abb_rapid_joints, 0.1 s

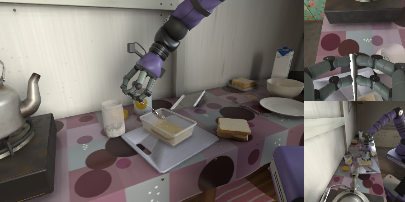R joints -59 33 11 96 47 45 -10, 135 584 170, -48 44 -76, 70 72 -2, 7, tips 18 -13 130, 18 10 130, -18 10 130, -18 -11 131. Torso joints 501. Camera -332 321 374, 86 34 -38, 36 -93 -3
MoveAbsJ [-59.3,33.4,11.5,96.4,47.1,45.1,-9.8], vmax, fine, tool0;
g_MoveTo 7.4;
Set_thumb [18.4,-12.9,130.0];
Set_index [18.4,10.5,129.9];
Set_middle [-18.4,10.1,130.4];
Set_ring [-18.4,-10.6,130.6];
Set_torso [501.0];

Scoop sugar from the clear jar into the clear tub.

MoveAbsJ [-48.9,33.9,17.9,100.9,57.5,47.1,-23.8], vmax, fine, tool0;
g_MoveTo 0.0;
Set_thumb [18.4,-10.8,128.8];
Set_index [18.4,4.6,126.4];
Set_middle [-18.4,8.2,129.7];
Set_ring [-18.4,-5.7,126.8];
